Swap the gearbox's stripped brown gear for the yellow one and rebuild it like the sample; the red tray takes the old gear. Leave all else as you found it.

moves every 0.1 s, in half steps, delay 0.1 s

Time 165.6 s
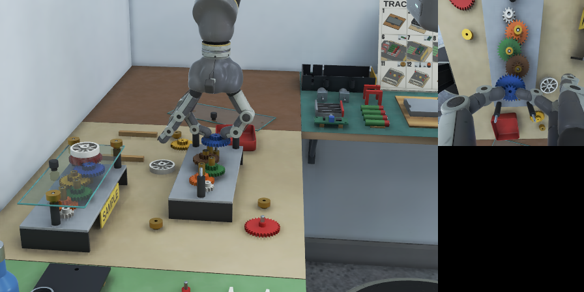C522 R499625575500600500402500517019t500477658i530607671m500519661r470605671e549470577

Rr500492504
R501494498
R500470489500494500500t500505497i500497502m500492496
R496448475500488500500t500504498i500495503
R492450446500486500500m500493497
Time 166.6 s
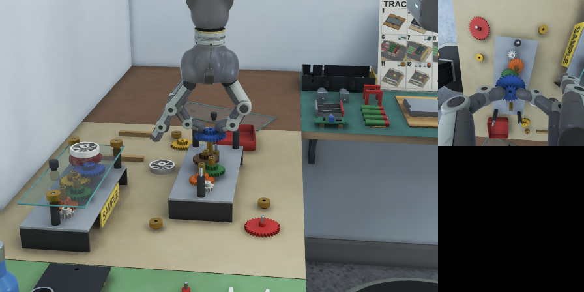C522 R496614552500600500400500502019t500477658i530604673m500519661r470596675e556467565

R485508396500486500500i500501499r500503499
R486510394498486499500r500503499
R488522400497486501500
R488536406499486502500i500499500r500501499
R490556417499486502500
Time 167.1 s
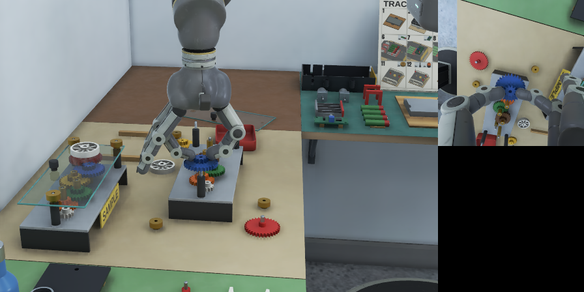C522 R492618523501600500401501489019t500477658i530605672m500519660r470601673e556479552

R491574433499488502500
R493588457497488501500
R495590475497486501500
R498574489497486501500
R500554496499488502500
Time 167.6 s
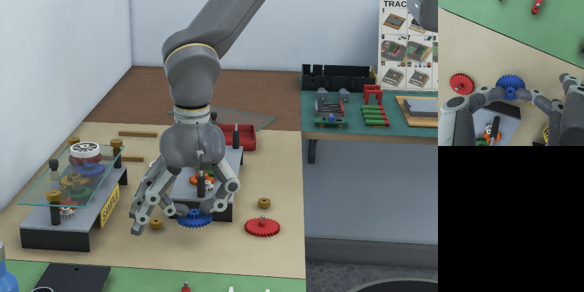C522 R490640506501600501403501475019t500477658i530603672m500519660r470601673e553506543

R499536502499492502500
R499522502
R499510502
hold
hold
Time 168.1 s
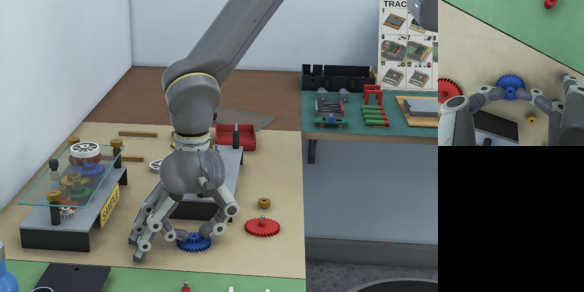C522 R490647506500600500404500471019t500477658i530603672m500519660r470601673e552511543

Rt500502499m500497499
R499498502t500501500m500499500
Rt500498500m500502500
R499496502t500497500m500503500
R500480500500504500500t500495500m500505500
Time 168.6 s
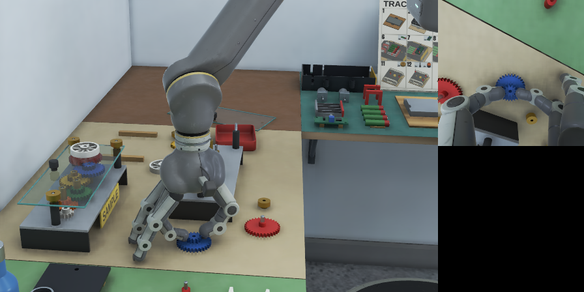C522 R490647506500600500404500471020t500476658i530603672m500519661r470602673e552511543

R501462503500506500500t500497500i500503499m500505500r500503499
R501438513500510500500t500499500i500512493m500503500r500512493
R501422526500512500500i500515490r500515491
R503422550500514500500i500513491r500516489
R504436574501514498500i500510492r500512491e507422528
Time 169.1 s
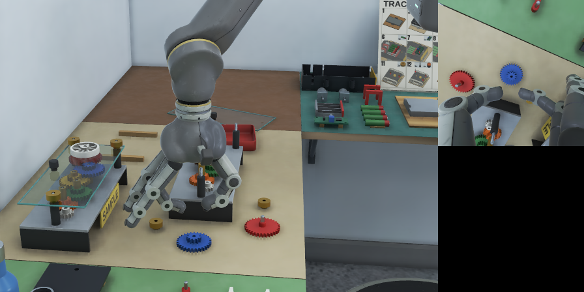C522 R490632510499600500402499479028t500473658i530615665m500524661r470614666e553498545

R504458591501514498500i500507494r500508493
R506474598501514498500
R508488603501514498500i500503497
R508492605501514498500r500502499
R508494605501514498500
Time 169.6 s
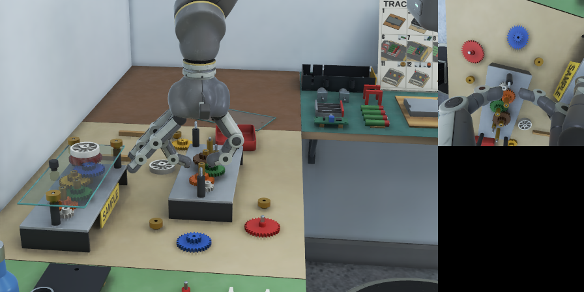C522 R492623537499600500400499492028t500473658i530624658m500524661r470624658e553480556

R506494605501514498500
R505498600500514500500
R504502591500514500500
R505516566501514498500
R502526535501512498500
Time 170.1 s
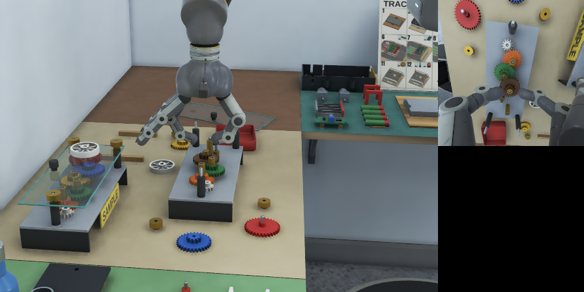C522 R493623563500600499400500506028t500473658i530625657m500524661r470625657e550473570

R502522511
hold
hold
hold
R498506499
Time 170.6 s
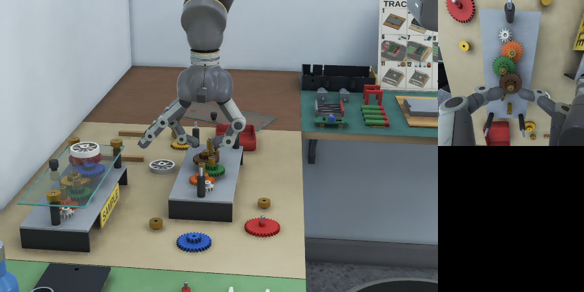C522 R494627566500600500400500510028t500473658i530625657m500524661r470625657e548475572

R498512499
R500512500
R500510500
hold
hold
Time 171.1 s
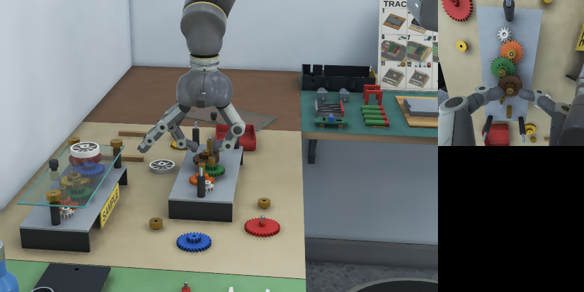C522 R494629566500600500400500510028t500473658i530625657m500524661r470625657e547477572

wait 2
R499502502t500505499m500494499
hold
Rt500505500
Rt500504500m500495500
Rm500495500
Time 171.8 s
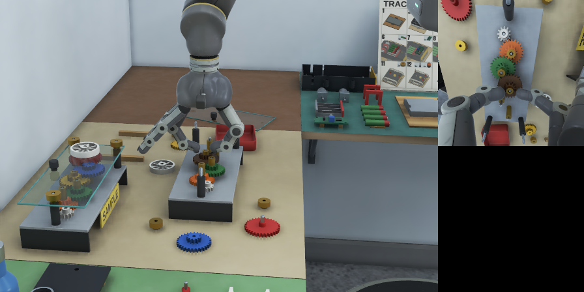C522 R493630566500600500400500510019t500477658i530625657m500519660r470625657e547478572

Rt500503500m500495500
Rt500504500m500495500
Rt500504500m500495500
Rt500504499m500495500
Rt500500499m500499499
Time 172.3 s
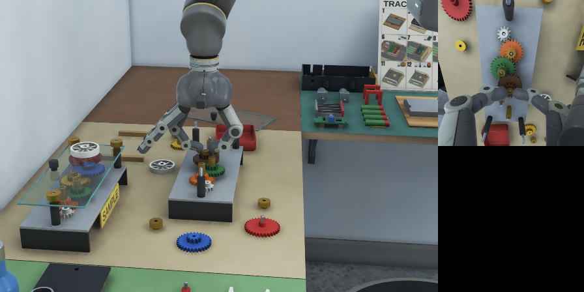C522 R493630566500600500400500510008t500482659i530625657m500512660r470625657e547478572

Rt500501498i500497503m500497498r500497502
Rt500502498i500493506m500496497r500493506
R502496501t500503499i500493506m500495498r500493506
R502488501i500492506r500492506
R500484500t500503499i500492506r500492506
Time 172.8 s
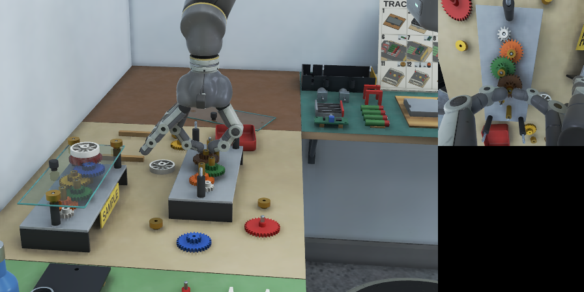C522 R494629566500600500400500510007t500482658i530619661m500512660r470619661e547477572

R500484500i500492506r500492506
R500490500i500492505r500492505
R500496500i500492505r500492505
hold
Ri500493504r500494503
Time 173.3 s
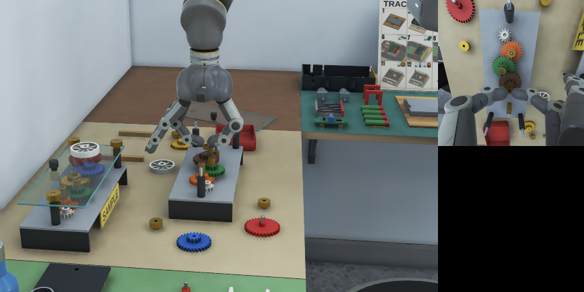C522 R494626566500600500400500510006t500482658i530607670m500511660r470606670e548475572

R499494502500502500500
R498470512500510500500i500497502m500496498
R496448528500518500500t500502499i500501500r500501500
R492452561500522500500i500503498m500497498r500503498
R487472593500522500500i500504498r500504498
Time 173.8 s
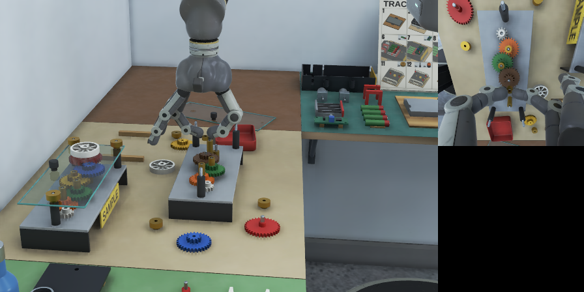C522 R493620569500600500401500517006t500482658i530602673m500511660r470602673e550471574

R483496609500522500500i500504497r500504498
R482510611500522500500r500504498
R484516607500522500500i500503498r500503498
R483518609500522500500
R482518611500524500500r500502499
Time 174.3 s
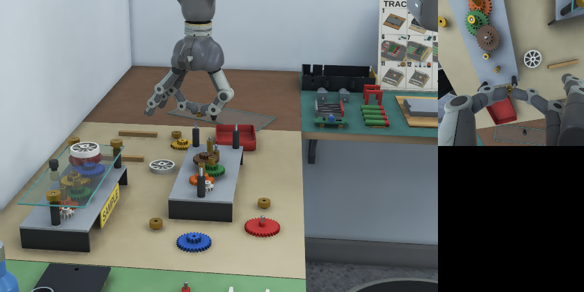C522 R489619597500600500407500537006t500482658i530607670m500511660r470607670e547470588

R482518611500524500500i500501499
R483520609500522500500r500501499
R484522605502522501500i500501499
R485534603502522501500
R486550595499522502500
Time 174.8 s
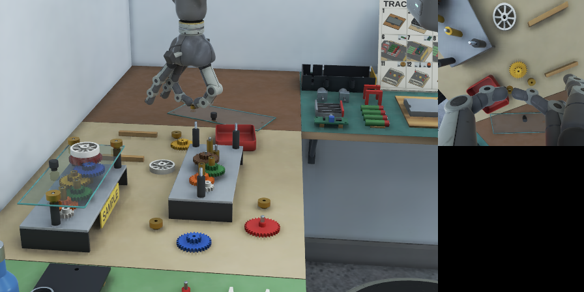C522 R484624627500600500418500557006t500482658i530609668m500511660r470609669e541478604

R489570577499522502500
R491582554501522503500
R495576530502522501500
R498558512501520503500
R499540502501512503500
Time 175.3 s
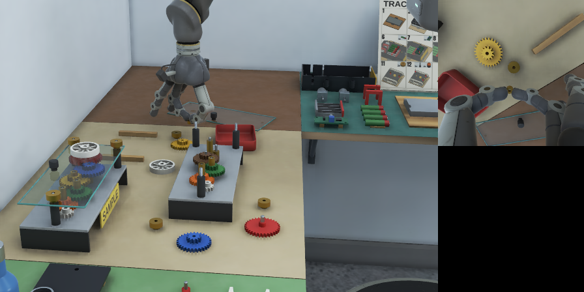C522 R481643646501600500432501573006t500482658i530610668m500511660r470610668e536497616

R498524499501506503500
R501512498
R501504498
hold
hold
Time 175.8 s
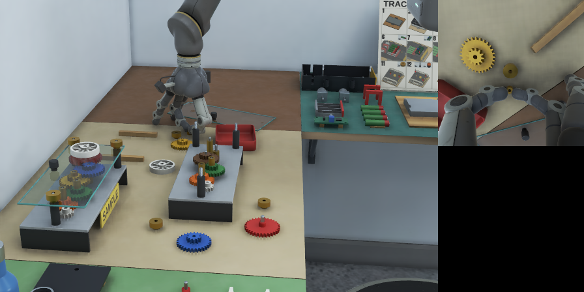C522 R481649646499600501437499577006t500482658i530610668m500511660r470610668e535502616

Rt500501499m500498499
R501500498m500499500
R501498498t500499500m500501500
R501494498t500498500m500502500
R501478498498494499500t500496500m500504500
R501456492498486499500t500493500i500503498m500509500r500503498
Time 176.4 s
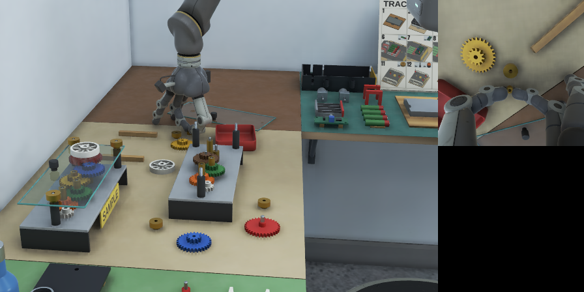C522 R481648646499600501437499577008t500481658i530610668m500512660r470610668e535502615

R506436468500480500500t500492500i500509494m500511500r500509494e510442474
R509426441501478498500t500494500i500511492m500509500r500511492
R512434415501476498500t500497500i500510492r500510492
R515452401501476498500i500507495r500507495
R519464392499476497500
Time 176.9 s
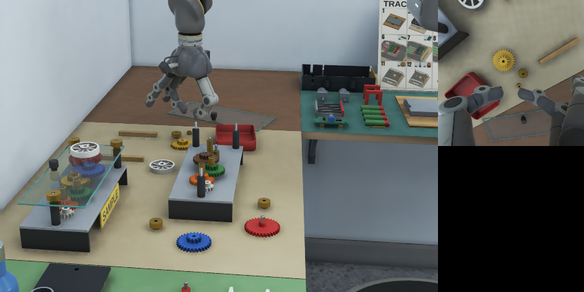C522 R483631631499600500422499563027t500473658i530621660m500524660r470621660e540482604

R518468389499474497500i500503498r500503498
R518470389501476498500
R518472389501476498500
R518472389498476499500
R517472391498476499500
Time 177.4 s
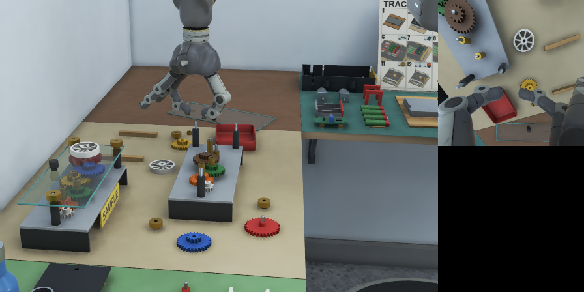C522 R488622601499600500410499543028t500473658i530625657m500524660r470625657e546472588

R517474391501476498500
R517480391501476498500
R516502395500476500500
R514526409500476500500
R509544441498478499500
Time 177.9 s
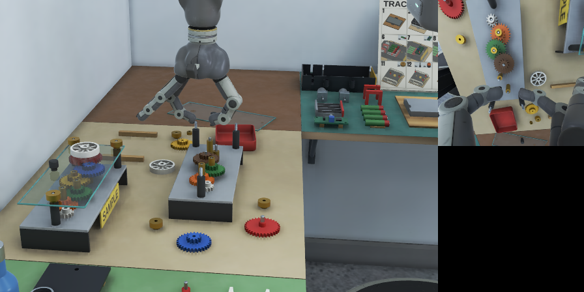C522 R493619571500600500402499521028t500473658i530625657m500524660r470625657e550471573

R503546475498482499500
R501530496500490500500
hold
hold
hold
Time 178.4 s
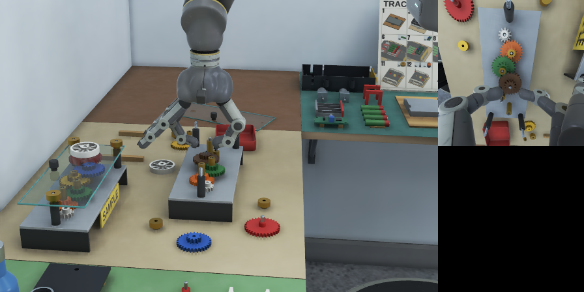C522 R494627566500600501400500510028t500473658i530625657m500524660r470625657e548475571

R499502502498516499500
R499506502500528500500
R500512500500520500500
R500516500
R499520502
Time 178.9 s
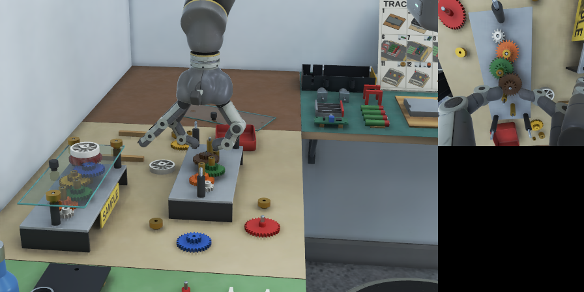C522 R494628566500600500403500523028t500473658i530625657m500524660r470625657e548477570

R500518500
R500510500
R500502500
hold
hold
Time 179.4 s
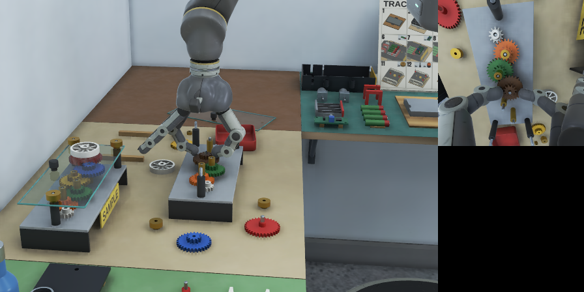C522 R494632566500600500403500523028t500473658i530625657m500524660r470625657e547479570

R500500500t500505500m500495500
R500502500
Rt500505500m500495500
Rt500504500m500495500
Rt500498500m500499500
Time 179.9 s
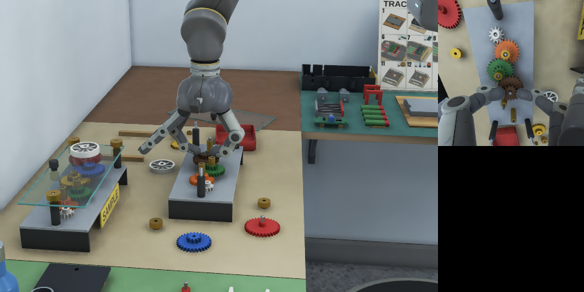C522 R494632566500600500403500523019t500477659i530625657m500519661r470625657e547479570

Rt500500498i500499501m500497498r500499501
Rt500502497i500495504m500494496r500495504
R500500500t500502498i500493506m500496497r500493506
R500494500t500504499i500494505m500495499r500494505
R500488500i500492506m500495498r500492506
R500484500t500505498i500492506m500494498r500492506
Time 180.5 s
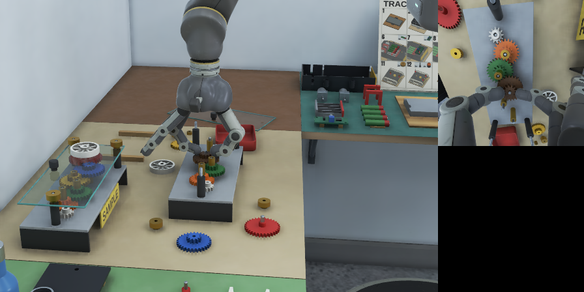C522 R494631566500600500403500523019t500476658i530618662m500519660r470618662e547479570

R500482500t500506498i500492506m500492497r500492506
R500482500i500492505m500491496r500492505
R500482500t500506497i500493505r500493505
R500480500
R500482500i500494503r500494503
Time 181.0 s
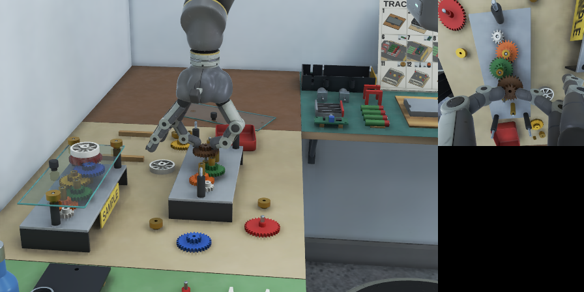C522 R494626566500600500403500523019t500476658i530607671m500519660r470607671e548476570

R502490501i500498501r500498501
hold
Ri500497501r500497501
hold
R499496504500502500500
R503476516502510501500i500495502r500496502
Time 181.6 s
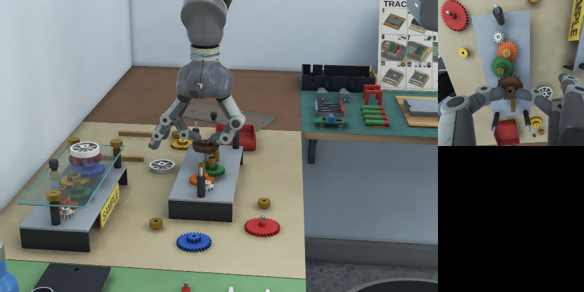C522 R494625566500600500403500523019t500477658i530601674m500519660r470601674e549474571

R509460533503518503500i500495502r500495502
R516468561503520503500
R520488591503522503500
R521502604503522503500
R521506604503522503500
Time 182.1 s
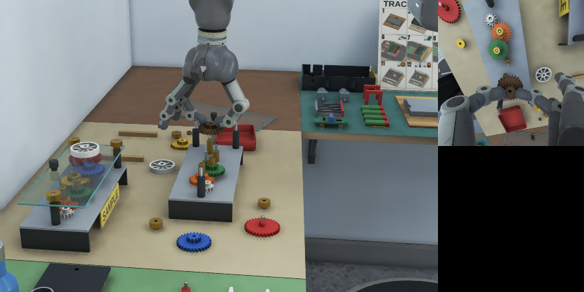C522 R497618579498600503408497538019t500477658i530595676m500519660r470595676e552467575

R524508601503522503500
R523508600503522503500
R522510602503520503500
R522510602503520503500
R523514600503522503500
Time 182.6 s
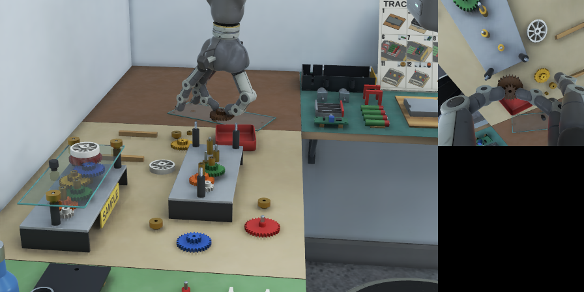C522 R503621607495600506418493556019t500477658i530595676m500519660r470595676e550465589

R521524598502522505500
R520542584502522505500
R516556566503522503500
R509558538503518503500
R503546514500514504500
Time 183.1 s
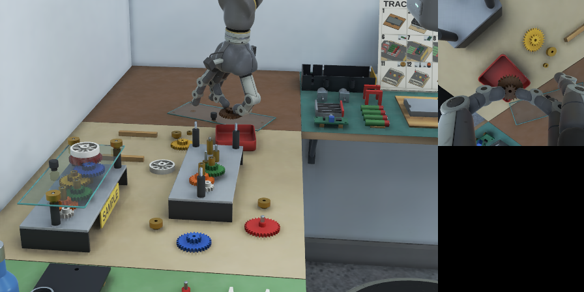C522 R508630632493599509432489572019t500477658i530595676m500519660r470595676e546470605

R501524503500508504500
R501508503
R501500498500500500500
hold
hold
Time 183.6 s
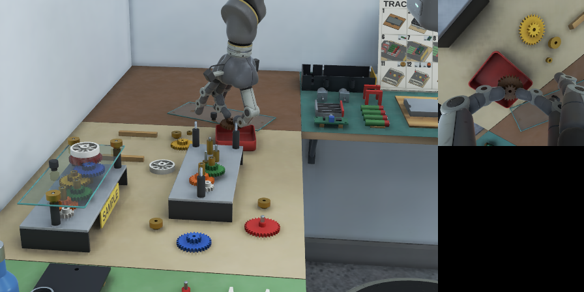C522 R508637634492599510437487577019t500477658i530595676m500519660r470595676e543475608

R502510501
R503520499
R501526498
R501526498
R500526500
